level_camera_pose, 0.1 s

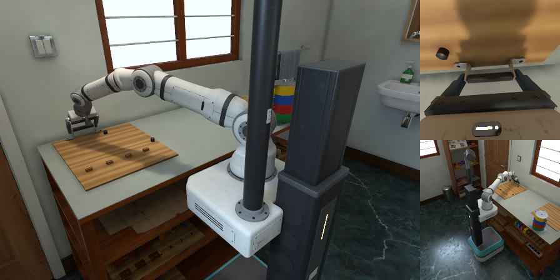R -620 490 1167, -36 83 43, -76 1 -65, 110. Base. Camera 541, 0 43 90, 100 1 0
R345622542464583543424501435110 B500500500

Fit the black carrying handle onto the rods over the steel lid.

R345622542464583543424501435095
